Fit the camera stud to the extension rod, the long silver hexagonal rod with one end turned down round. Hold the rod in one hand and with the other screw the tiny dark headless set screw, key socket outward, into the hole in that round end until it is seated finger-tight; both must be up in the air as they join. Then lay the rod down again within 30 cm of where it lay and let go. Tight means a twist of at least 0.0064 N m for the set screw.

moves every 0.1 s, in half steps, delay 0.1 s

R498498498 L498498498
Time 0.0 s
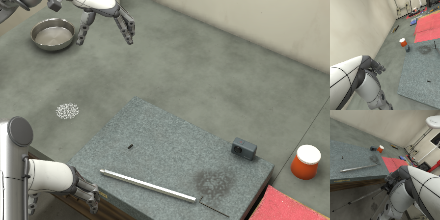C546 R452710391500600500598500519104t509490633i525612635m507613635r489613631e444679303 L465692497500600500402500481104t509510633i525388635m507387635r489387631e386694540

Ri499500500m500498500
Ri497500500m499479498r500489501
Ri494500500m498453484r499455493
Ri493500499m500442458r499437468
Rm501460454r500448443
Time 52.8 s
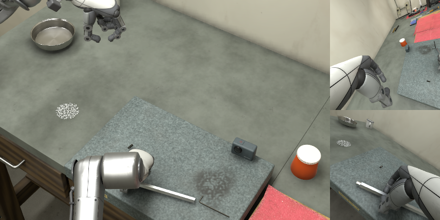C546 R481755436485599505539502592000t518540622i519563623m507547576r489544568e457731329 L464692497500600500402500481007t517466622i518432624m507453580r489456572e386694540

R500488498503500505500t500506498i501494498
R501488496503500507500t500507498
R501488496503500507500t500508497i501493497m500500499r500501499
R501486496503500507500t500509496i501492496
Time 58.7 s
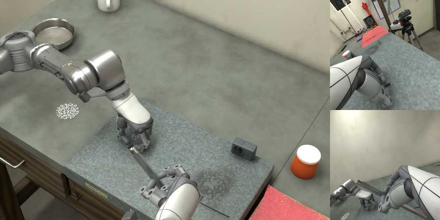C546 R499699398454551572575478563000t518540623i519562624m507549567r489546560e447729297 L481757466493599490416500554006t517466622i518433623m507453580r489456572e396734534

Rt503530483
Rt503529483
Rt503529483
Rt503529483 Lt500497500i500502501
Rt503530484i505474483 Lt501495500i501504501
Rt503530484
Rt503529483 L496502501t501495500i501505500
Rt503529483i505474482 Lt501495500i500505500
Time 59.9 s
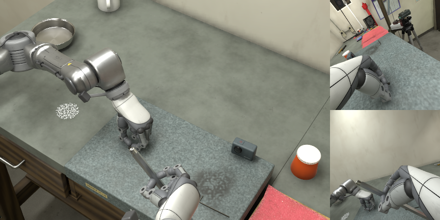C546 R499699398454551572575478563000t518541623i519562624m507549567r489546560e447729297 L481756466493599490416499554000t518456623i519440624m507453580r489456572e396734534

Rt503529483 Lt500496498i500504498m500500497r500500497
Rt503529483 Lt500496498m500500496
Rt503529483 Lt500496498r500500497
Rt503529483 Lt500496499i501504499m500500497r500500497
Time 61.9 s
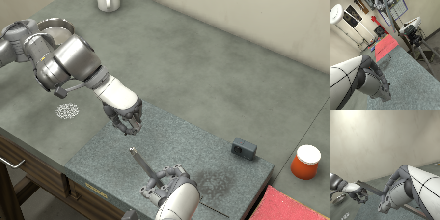C546 R499699398454551572575479563000t518541623i519562624m507549567r489546560e447729297 L479727454525596507414519547000t519456622i520441624m507452570r489455563e403721531

Rt503529483 L480410411530484438500
Rt503529483 L480412411530484438500
R496496499498502498500t503529483 L480414411530484438500
R494494501493504495500t503529483 L479416413530484438500
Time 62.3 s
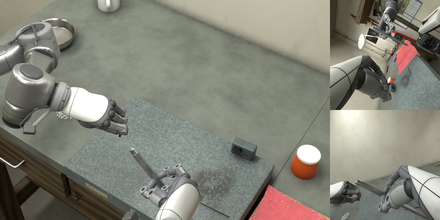C546 R499699398455552572575478563000t518541623i519562624m507549567r489546560e447729297 L477708436562573530423547544000t519456622i520441624m507452570r489455563e418713515

R494494501489504492500t503529483 L481416413530484438500
R493494503490504490500t503529483 L481418413529482440500
R495494503t503529483i505474483 L484422420526482444500e541434398
R495496503496502497500t503529483 L487428426526484446500e527436409
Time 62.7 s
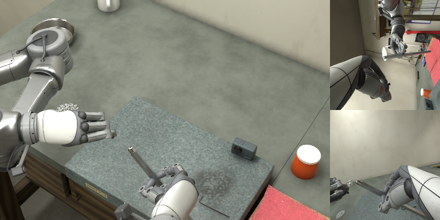C546 R498698398459559570575478562000t518541623i519562624m507549567r489546560e447726296 L474689419580534549442567547000t519456622i520441624m507452570r489455563e430700492

Rt503529483 L497440438523488451500e514444425
Rt503529483 L507454450520490459500
Rt503529483 L522474469513492472500
Rt503529483 L534496490507496485500
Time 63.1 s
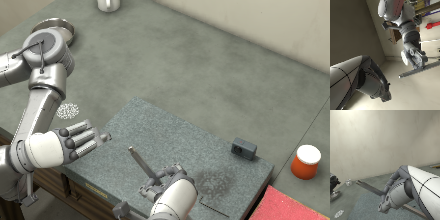C546 R498698398460559570576479562000t518541623i519562624m507549567r489546560e447725296 L476678408581503559459574553000t519456622i520441624m507452570r489455563e432691479

Rt503529483 L536510504
Rt503529483 L527512509
Rt503529483 L515506507
R496496499t503529483
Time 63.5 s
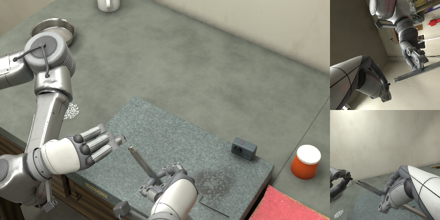C546 R498698398460559570576479562000t518541623i519562624m507549567r489546560e447725296 L483680409581500559460575554000t519456622i520441624m507452570r489455563e432693480

Rt503529483
Rt503529483
Rt503529483
Rt503529483
Rt503529483
R495496505t503529483 L495498503
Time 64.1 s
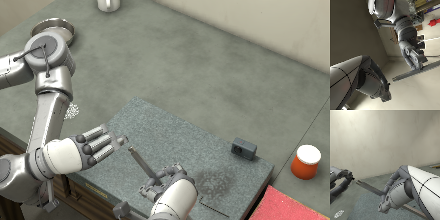C546 R498698398460559570576479562000t518541623i519562624m507549567r489546560e447725296 L483680409581500559461575554000t519456622i520441624m507452570r489455563e432693480

R495496507t503529483
Rt503529483
R497498504t503529483
Rt503529483
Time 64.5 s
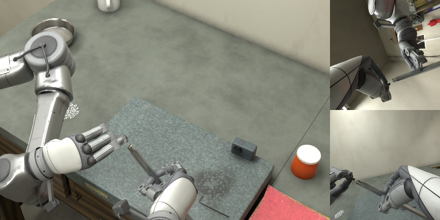C546 R498698398460559570576479562000t518541623i519562624m507549567r489546560e447725296 L483680409581500559461575554000t519456622i520441624m507452570r489455563e432693480

Rt503529483
Rt503529483 L498498500504498499500e498490498
Rt503529483 L499500494508496499500
Rt503529483 L499500494
Rt503529483 L499502496
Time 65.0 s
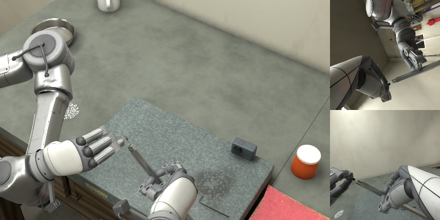C546 R498698398460559570576479562000t518541623i519562624m507549567r489546560e447725296 L483680408580498560460573556000t519456622i520441624m507452570r489455563e432691479

Rt503529483 L500502500502500500500
Rt503529483
Rt503529483 L498500502500500500500
Rt503529483 L498500500
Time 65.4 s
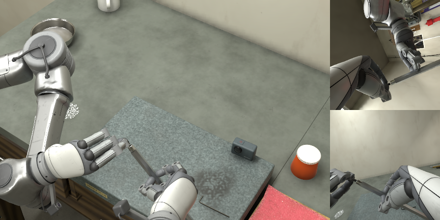C546 R498698398460559570576479562000t518541623i519562624m507549567r489546560e447725296 L483681408580498560459572556000t519456622i520441624m507452570r489455563e432691478

Rt503529483
Rt503529483 L498500502
Rt503529483 L498500502500502500500
Rt503529483 L497500504502504498500
